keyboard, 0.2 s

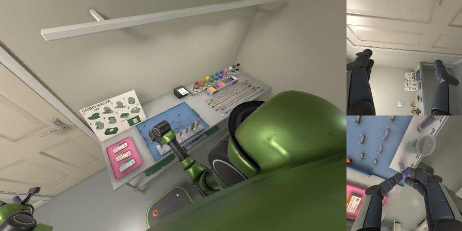R -95 772 364, 14 99 1, 92 -12 -37, 4, tips 0 -12 145, 12 11 147, -12 7 146. L -642 511 25, -92 0 39, 0 100 0, 126, tips 0 75 145, 12 -74 147, -12 -74 147. Base. Head -33 52. Camera 899, 0 78 62, 100 0 0

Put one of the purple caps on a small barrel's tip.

R> x1 thumb 0 -2 1 index 0 4 2
